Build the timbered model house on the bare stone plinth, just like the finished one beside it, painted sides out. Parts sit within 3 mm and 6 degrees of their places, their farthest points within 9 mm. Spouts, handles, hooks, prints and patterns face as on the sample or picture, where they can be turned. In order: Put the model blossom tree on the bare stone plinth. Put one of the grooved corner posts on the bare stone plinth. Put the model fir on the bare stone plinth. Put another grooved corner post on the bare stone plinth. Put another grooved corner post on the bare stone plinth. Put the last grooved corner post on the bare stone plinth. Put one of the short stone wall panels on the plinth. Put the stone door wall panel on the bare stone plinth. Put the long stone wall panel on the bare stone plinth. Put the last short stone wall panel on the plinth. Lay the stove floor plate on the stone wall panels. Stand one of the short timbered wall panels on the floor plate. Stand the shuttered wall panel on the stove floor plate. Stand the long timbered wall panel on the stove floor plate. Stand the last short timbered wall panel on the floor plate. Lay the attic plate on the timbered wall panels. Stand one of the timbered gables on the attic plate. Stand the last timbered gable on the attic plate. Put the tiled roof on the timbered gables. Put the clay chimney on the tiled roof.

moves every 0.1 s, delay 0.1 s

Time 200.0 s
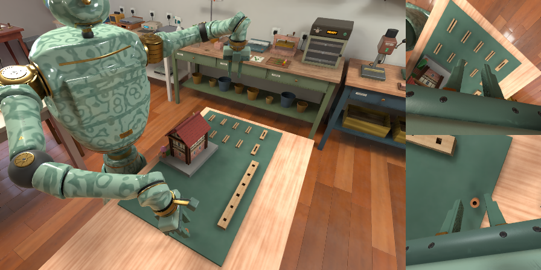C540 R487668338538593500503499400038e395605343 L533613490500600500600500493030e498582549

R499516500
R500509500
hold
hold
R499499501500501500462
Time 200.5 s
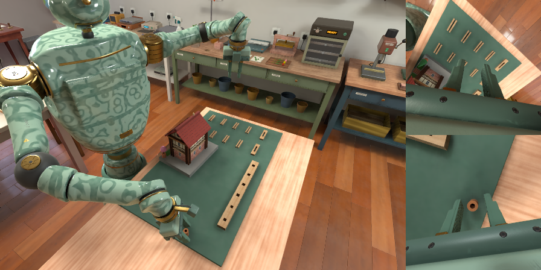C540 R487675338538593500503499400038e396609345 L533613489500600500600500493030e499582549

hold
hold
hold
R500498500
R500491500
R500483501
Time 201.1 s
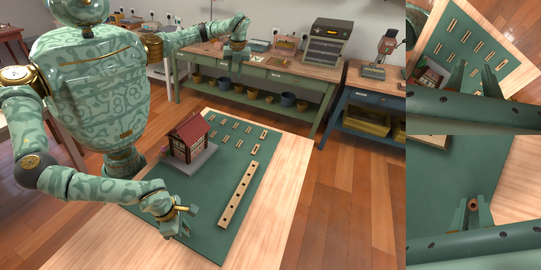C540 R487675338538593500502499400016e395609344 L533613489500600500600500493030e499582549

R500475507500499500500
R500469516500498500500
R500466527500496500500
R501465536500495500500
R502464541500495500500
